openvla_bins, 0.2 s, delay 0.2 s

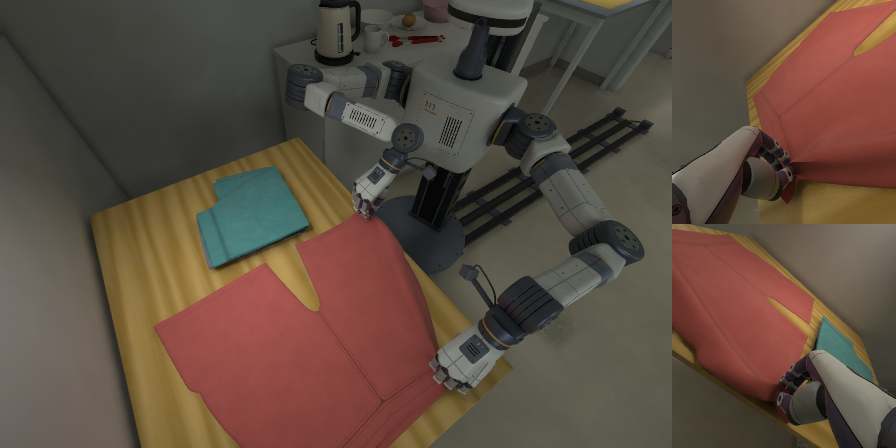R 97 -34 872, -1 61 79, -83 44 -35, 0, tips 17 46 121, 19 61 126, 3 56 124, -12 53 122, -27 54 109. L 220 286 638, 0 61 79, 83 -44 34, 0, tips 20 -46 121, 21 -60 126, 3 -55 125, -12 -51 122, -27 -53 109. Base. Camera 706, 1 -61 -79

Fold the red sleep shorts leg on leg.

138 121 130 129 129 129 0 128 128 128 128 128 128 128 128 128 128 128 128 128 128 128 138 122 131 128 128 128 0 128 127 128 128 129 127 128 129 128 128 129 128 128 128 128 128 128 128
